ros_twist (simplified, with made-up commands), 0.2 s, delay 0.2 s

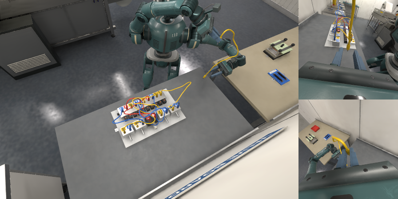R 412 242 1469, 16 81 -57, 98 -19 0, 11. L 326 344 1116, 37 -87 -33, -92 -39 0, 32. Base. Camera 1060 -34 1955, -50 -4 -87, -10 100 1

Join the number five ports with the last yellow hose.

right_twist: {linear: {x: 0.000, y: 0.000, z: 0.000}, angular: {x: 0.00, y: 0.00, z: 0.00}}
right_gripper: {position: 0.000}
left_twist: {linear: {x: 0.030, y: -0.077, z: -0.026}, angular: {x: 0.00, y: 0.00, z: 0.00}}
left_gripper: {position: 0.032}
cmd_vel: {linear: {x: 0.000, y: 0.000}, angular: {z: 0.00}}
